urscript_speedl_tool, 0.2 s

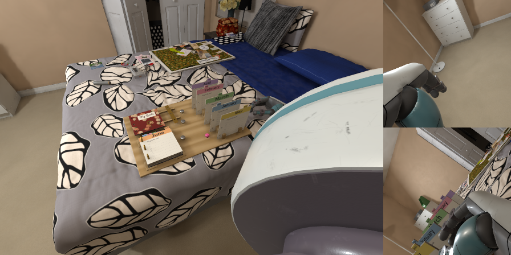R 282 482 594, -94 0 -34, -34 -3 94, 10, tips 21 43 153, 33 73 154, 9 74 154. L -712 223 -62, 0 100 0, 87 0 -50, 119, tips 22 14 152, 30 -130 154, 6 -130 154. Base. Head -60 45. Camera 1297, 0 71 71, 100 0 0

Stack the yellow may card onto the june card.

speedl(in_tool([0.004, -0.006, 0.058, 0.00, 0.00, 0.00]), a=5) # right
rq_move(234) # right
set_thumb([0.000, 0.000, 0.000]) # right
set_index([0.000, 0.000, 0.000]) # right
set_middle([0.000, 0.000, 0.000]) # right
speedl(in_tool([0.000, 0.000, 0.000, 0.00, 0.00, 0.00]), a=5) # left
rq_move(0) # left
set_thumb([0.000, 0.000, 0.000]) # left
set_index([0.000, 0.000, 0.000]) # left
set_middle([0.000, 0.000, 0.000]) # left
set_base([0.000, 0.000, 0.00])
set_head([0.00, 0.00])
